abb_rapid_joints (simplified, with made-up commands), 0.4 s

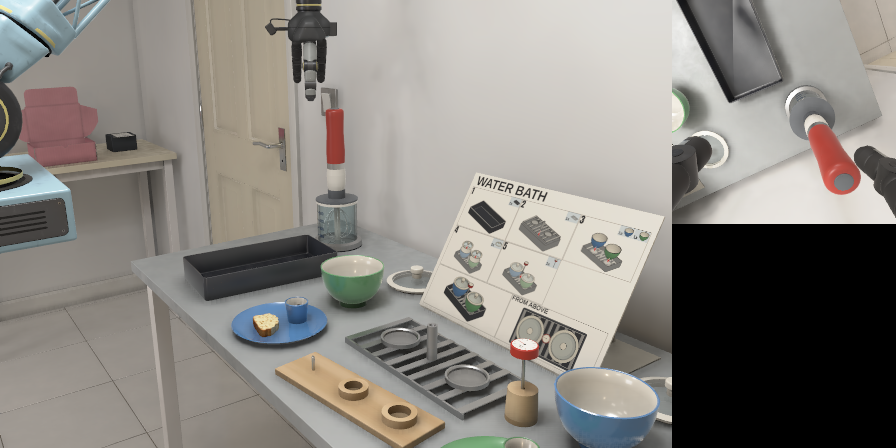R joints -8 42 21 68 -13 73 -32, 820 277 423, -1 2 -100, 50 87 1, 120, tips 0 -73 176, 30 125 157, 0 70 178, -30 125 157. Torso joints 664. Camera -15 -1131 571, 52 81 -29, 84 -54 -2
MoveAbsJ [-7.9,42.1,21.3,67.6,-13.5,72.8,-32.1], v10, fine, tool0;
g_MoveTo 119.8;
Set_thumb [0.0,-72.8,175.9];
Set_index [30.3,124.5,157.0];
Set_middle [0.0,70.3,178.1];
Set_ring [-30.3,124.5,156.8];
Set_torso [663.9];

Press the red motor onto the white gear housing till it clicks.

Stop;
